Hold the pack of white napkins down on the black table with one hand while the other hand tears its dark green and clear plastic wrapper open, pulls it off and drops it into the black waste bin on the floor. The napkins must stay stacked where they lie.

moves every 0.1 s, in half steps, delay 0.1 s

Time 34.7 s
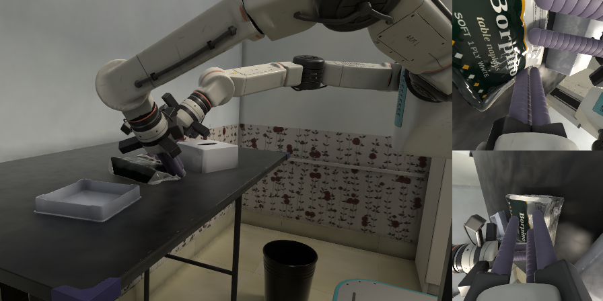C511 R454540441441566454473538588030e565483533 L474549433531577556529436571008e537463363

hold
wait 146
L501544488485488489500
L501544490482476480500
L501544490480472478500
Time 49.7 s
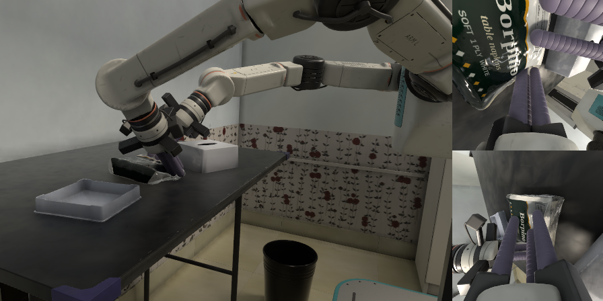C511 R454540441441566454473538588030e565482533 L473549434531577556520437575008e537462364

L501544490480472478500
L501546490480470478500
L501546490480470478500
L499546490482472478500
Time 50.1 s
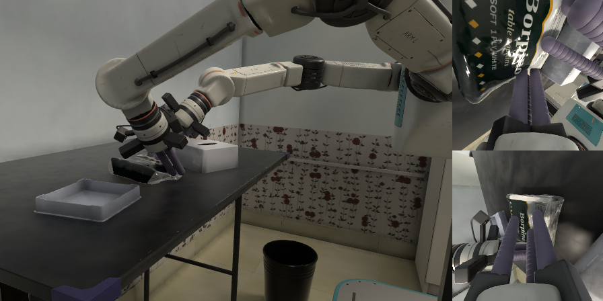C511 R454540441441566454473538588030e565482533 L473549434530577556495443582008e536461365

L499546490482472478500
R493516507 L499546490480470478500
R491516507 L499546490480470478500
R489514509 L497546490482470478500
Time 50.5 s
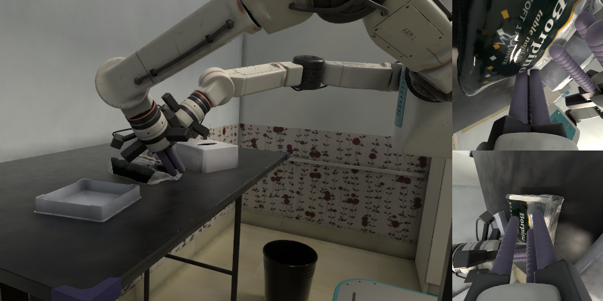C511 R454540441441566454473538588030e565483533 L473548435531577556474450583008e536460366

R489514511 L495546490482468478500
R489516511 L495546490480468478500e486496522
R489514509 L497546490480470478500e486494524
R489514509 L497546490480470478500
